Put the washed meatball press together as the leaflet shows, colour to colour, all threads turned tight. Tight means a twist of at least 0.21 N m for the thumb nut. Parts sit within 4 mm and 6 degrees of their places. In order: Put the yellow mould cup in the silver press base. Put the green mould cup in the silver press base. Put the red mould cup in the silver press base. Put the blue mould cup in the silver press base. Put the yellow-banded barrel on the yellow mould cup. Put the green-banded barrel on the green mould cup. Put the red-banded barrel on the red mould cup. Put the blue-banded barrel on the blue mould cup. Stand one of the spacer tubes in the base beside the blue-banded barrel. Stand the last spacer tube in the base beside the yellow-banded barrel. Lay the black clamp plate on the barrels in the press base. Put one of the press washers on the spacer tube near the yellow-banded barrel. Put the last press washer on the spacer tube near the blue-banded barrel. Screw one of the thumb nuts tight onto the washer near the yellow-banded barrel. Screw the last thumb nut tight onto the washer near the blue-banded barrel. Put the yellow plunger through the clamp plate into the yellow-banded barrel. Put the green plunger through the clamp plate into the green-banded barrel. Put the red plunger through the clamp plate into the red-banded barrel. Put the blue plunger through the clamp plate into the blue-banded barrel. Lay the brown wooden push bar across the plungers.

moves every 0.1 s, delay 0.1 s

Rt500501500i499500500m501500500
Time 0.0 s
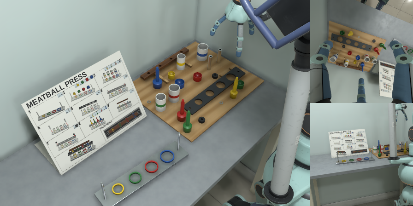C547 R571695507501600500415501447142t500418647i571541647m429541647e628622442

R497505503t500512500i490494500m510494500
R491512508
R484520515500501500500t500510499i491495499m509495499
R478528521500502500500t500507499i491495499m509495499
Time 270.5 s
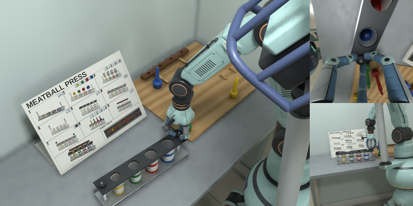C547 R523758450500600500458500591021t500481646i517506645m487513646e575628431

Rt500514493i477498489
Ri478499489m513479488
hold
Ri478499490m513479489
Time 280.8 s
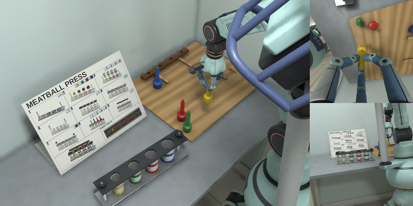C547 R550734487501600501498499600010t500488646i512507646m489506646e590624427

R462489463498499501500
R462491463
R461492463499499501500
R461493463
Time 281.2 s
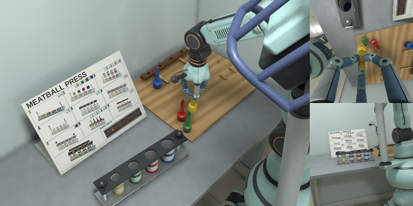C547 R532729469501600501497499600010t500488646i512507646m489507646e592623424

R460494462
R460496462499499501500
R461498462
R461499462
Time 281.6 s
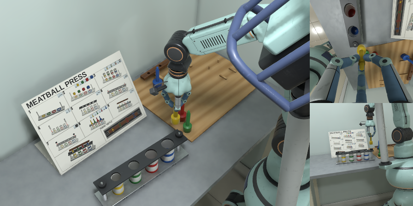C547 R517727455500600501496499600010t500488646i512507646m489507646e589624425

R460500462499499500500
R460501462t500512494i485492491m515491491
R460503462
R460504462499499501500
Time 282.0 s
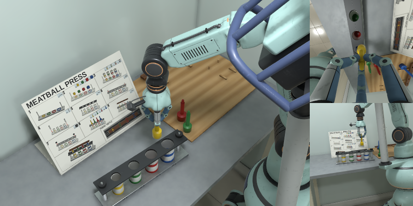C547 R500727438501600501495499600010t500488646i512507646m489506646e579626426

R461505463
R461505463
R460505462
R461505462
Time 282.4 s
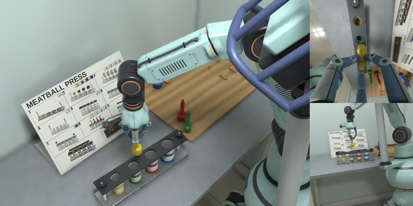C547 R482729420501600501494499600010t500488646i512507646m489506646e562633422

R465506466499499501500
R471508473
R481512483
R492515493
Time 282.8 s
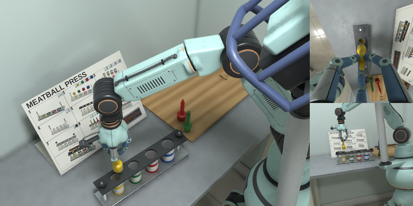C547 R470732408500600500494500600010t500488646i512507646m489506646e552639418

R498510498
R500503500
hold
hold
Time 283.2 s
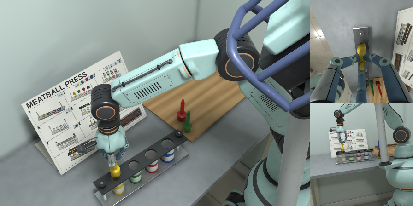C547 R469735407500600500494500600010t500488646i512507646m489506646e549641418

hold
R500503501
R500507501
R500509501
R500508501
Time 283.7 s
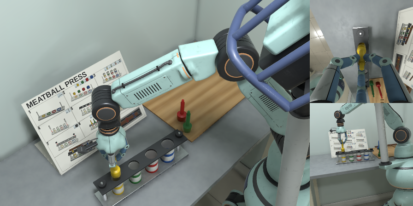C547 R469738408500600500494500600010t500488646i512507646m489506646e549641418

R500508501
R500508501
R500509500
R500509500
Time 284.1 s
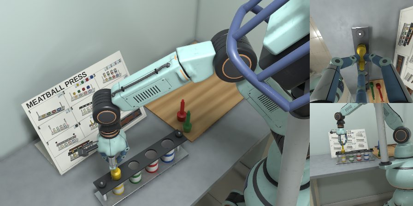C547 R469741408499600500494500600010t500488646i512507646m489506646e548642418

R500514500
R500522501m516492491
R501528501t500514493i483491490m516491491
R501530501t500516492i481490489m515491491
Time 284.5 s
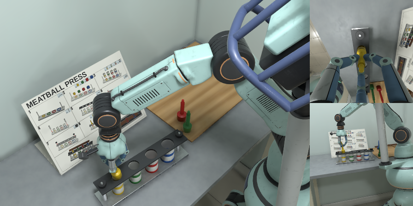C547 R468746407499600500493500600009t500486646i513507645m492505643e546644418

R502527502t500518491i480489488m513492492
R502522502t500517491i479486486m505497498
R500513501t500511494i488491492m507496496
R500512500t500507497i493493496m503498499
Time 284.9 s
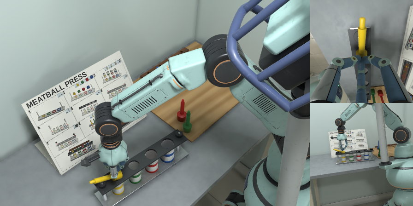C547 R469753408499600500493500600000t500491645i506506643m498501640e543646418

Rt500503499i498497499m499501502
Rt500502499i500497500m497502503
hold
hold
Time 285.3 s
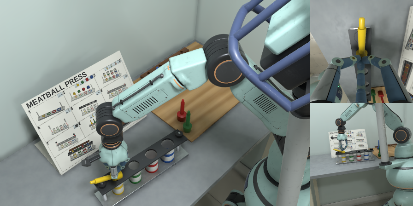C547 R469753408499600499493501600000t500489645i506506642m496501642e543646418

R499509501
R499507501
R499505501
R499503501
R499502501
R500501501
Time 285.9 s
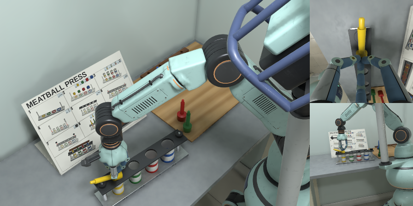C547 R469753408500600499494501600001t500489645i506506643m493502644e543646418

R500500500
R499499500
R499498500
R500498500i499499500m502500499
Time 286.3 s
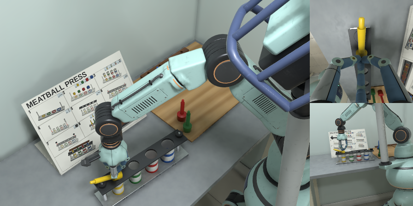C547 R469753408500600500494500600001t500491645i507504643m493503644e543646418

R500498500t500503499i497499499m503499498
R500498500t500498501i503502502m498502501
R500497500t500497502i504502503m496503503
R500497500t500497502
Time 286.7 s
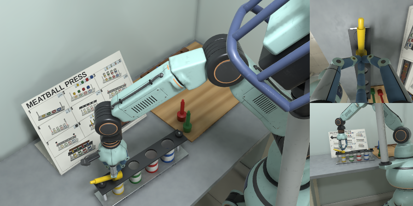C547 R469752408500600500494500600001t500491645i507504644m493503644e544645418

R500496500
R500494500
R500491500
R500488500
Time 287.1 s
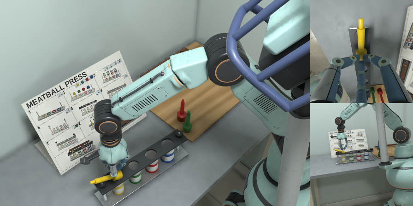C547 R469749408500600500494500600008t500488647i511506646m490506647e545644418

R500486500
R500491500
hold
hold
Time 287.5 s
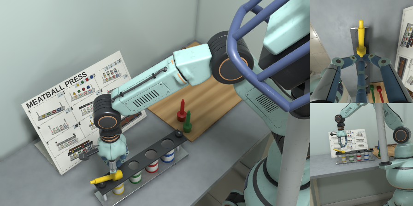C547 R469745408500600500494500600008t500488647i511506646m490506647e546643418

R500500500
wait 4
Rt500493499i499500500
hold
Rt500493498
Rt500490500
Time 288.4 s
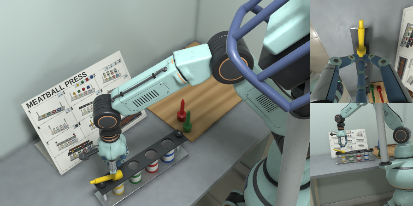C547 R469745408500600500494500600012t500482646i510506646m490506647e546643418

Rt500489501
Rt500487501
Rt500487501
Rt500488500
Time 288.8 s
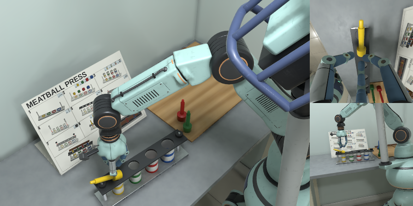C547 R469745408500600500494500600021t500468646i510506646m490506647e546643418

hold
hold
hold
hold
R494499498500495498500
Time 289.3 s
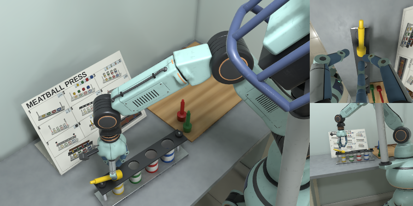C547 R469745408500600500494500600027t500459646i510506646m490506647e546643418

R488499495501491495500
R485499494501489493500
R486499495501488493500
R488499496501487493500
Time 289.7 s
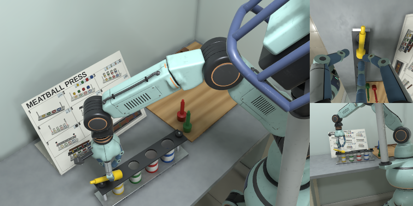C547 R465744406506600501483500599027t500459646i510506646m490506647e541648416

R489499496502488494500
R489499495502488494500
R489500495503488494500
R489500495503488494500
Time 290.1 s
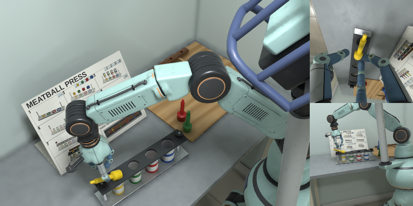C547 R460744405515599505465500594027t500459646i510506646m490506647e533657413

R488499495503488494500
R487499495503489494500
R488500495503491495500
R492500497502495497500
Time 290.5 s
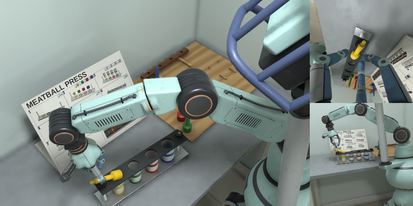C547 R454743403523596514447500585027t500459646i510506646m490506647e524671407

hold
hold
hold
hold
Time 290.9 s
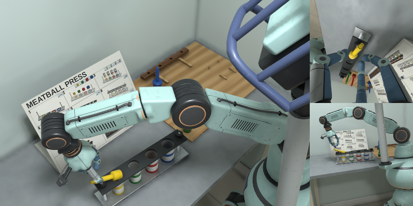C547 R453743402525596516445500584027t500459646i510506646m490506647e523673407

R500505500501499500500
R500511500
R499514499500500499500
R499514499
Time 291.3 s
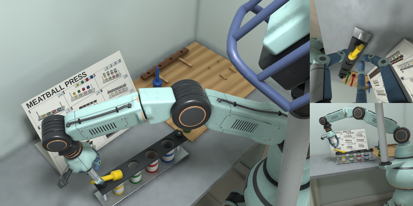C547 R453745402524595517444500583027t500459646i510506646m490506647e522673406

R500511499
R501508499
R501505498
R501504497
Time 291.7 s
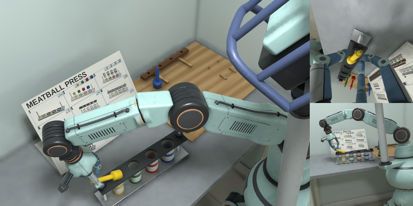C547 R453750402525595517445500583027t500459646i510506646m490506647e521675406

hold
hold
hold
Rt500504500i496497500m504497500
hold
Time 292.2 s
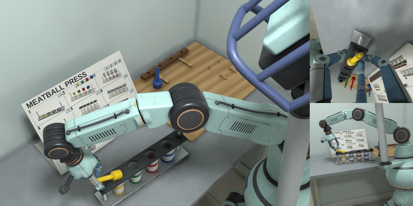C547 R453751401525595517445500583027t500459646i510506646m490506647e521675406

Rt500504500i496497500m505497500
Rt500504500i496498500m505498500
Rt500504500
Rt500504500
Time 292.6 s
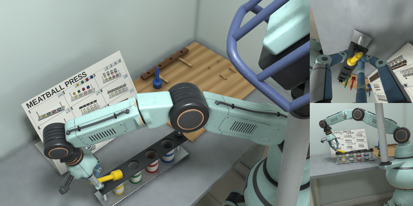C547 R453751401525595516445500583018t500464646i507503648m493503648e521675406

Rt500504501
Rt500504500
Rt500505500
Rt500506500
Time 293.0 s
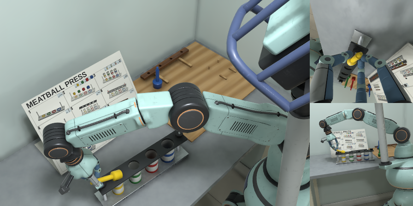C547 R453751401525595516445500583014t500469647i507503648m494503648e521675406

Rt500505500
Rt500505500
Rt500501499m504499498
Rt500506497i489494493m511494493
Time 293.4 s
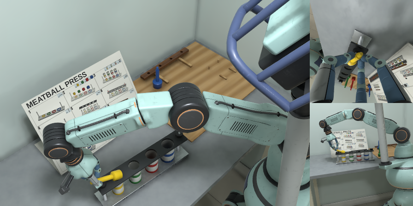C547 R453751401525595516445500583011t500474647i507503648m494503648e521675406

Rt500512495i482490488m519490488
Rt500516493i477487483m523488483
R500500500
Rt500515494
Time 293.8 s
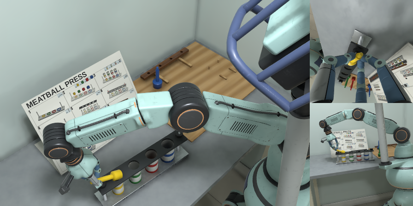C547 R453751401525595517445500583007t500476646i506502647m495501647e521675406

hold
hold
R501498500499500502500
R501495501498500504500
R502492502497500505500
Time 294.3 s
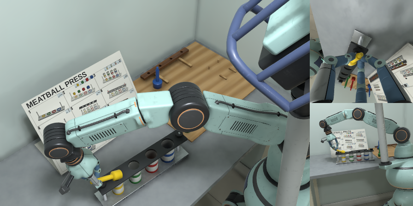C547 R453751401523596516444500583007t500477646i506502647m495501647e523672407

R502490501495500506500
R503488501494499508500
R505487502495498509500
R505487502494497509500
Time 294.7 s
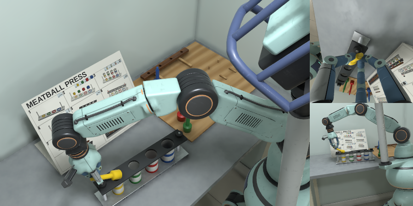C547 R454747401513599509443500583007t500477646i506502647m495501647e530660410

R505488502494497509500
R503492501496498506500
hold
hold
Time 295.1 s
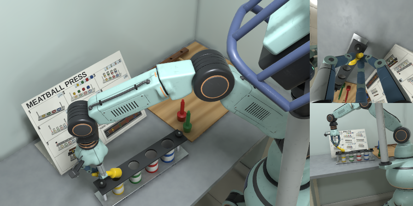C547 R456742402503600503441499580007t500477646i506502647m495501647e536653413

hold
hold
R503494501496498504500
R506490502493496509500
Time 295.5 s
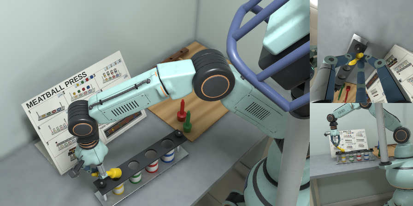C547 R456743402503600503441500580007t500477646i506502647m495501647e536653413

R508488504491495511500
R508490504491495511500
R507492503490494511500
R508493504490494510500
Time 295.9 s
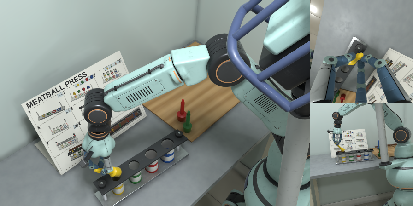C547 R458738403488599490435500576007t500477646i506502647m495501647e546644418

R508493505489494510500
R508493506489494511500
R507495506490494510500
R507497506490494510500
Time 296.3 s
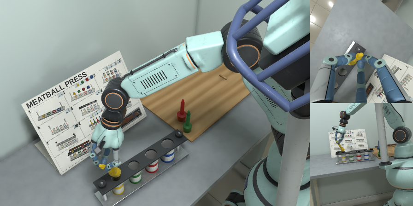C547 R461735404475593474428501570007t500477646i506502647m495501647e555637423

R507499507489493509500
R506499507489493508500
R505500507490494508500
R505501507491495508500
